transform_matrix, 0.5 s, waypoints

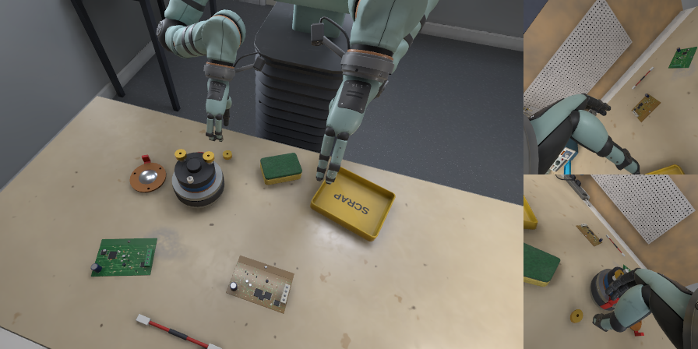R 432 -126 859, 0 1 -100, 100 4 0, 36, tips 13 15 104, 18 64 106, 3 63 105. L 547 120 1011, 0 0 -100, -100 0 0, 81, tips 13 10 103, 18 -89 104, 3 -90 105. Base. Camera 851 103 1353, -54 -17 -82, -32 95 2
right matrix: -0.041 0.999 0.000 0.432 0.999 0.041 0.008 -0.126 0.008 0.000 -1.000 0.859; gripper: 0.036; thumb: 0.013 0.015 0.104; index: 0.018 0.064 0.106; middle: 0.003 0.063 0.105
left matrix: 0.001 -1.000 -0.002 0.547 -1.000 -0.001 0.001 0.120 -0.001 0.002 -1.000 1.011; gripper: 0.081; thumb: 0.013 0.010 0.103; index: 0.018 -0.089 0.104; middle: 0.003 -0.090 0.105
base: 0.000 0.000 0.000

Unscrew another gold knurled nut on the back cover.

right matrix: 0.570 0.821 0.002 0.487 0.821 -0.570 0.003 -0.157 0.004 0.000 -1.000 0.891; thumb: 0.012 0.014 0.104; index: 0.018 0.065 0.105
left matrix: 0.001 -1.000 -0.003 0.547 -1.000 -0.001 0.001 0.120 -0.001 0.003 -1.000 1.011
